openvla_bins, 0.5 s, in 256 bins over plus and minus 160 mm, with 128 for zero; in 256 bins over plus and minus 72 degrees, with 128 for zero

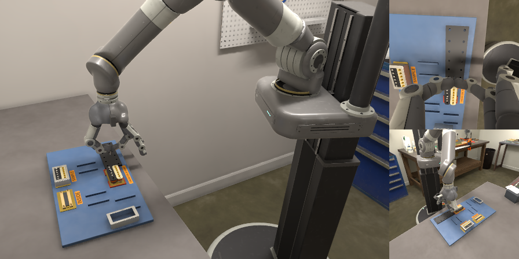R -263 66 1103, -7 87 49, 91 -15 39, 0, tips 0 -12 158, 30 105 172, 0 9 160, -30 95 176. Base. Camera 1566, 4 -86 -51

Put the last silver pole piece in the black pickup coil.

147 166 71 128 127 128 0 128 128 128 128 128 128 128 128 128 128 128 128 128 128 128
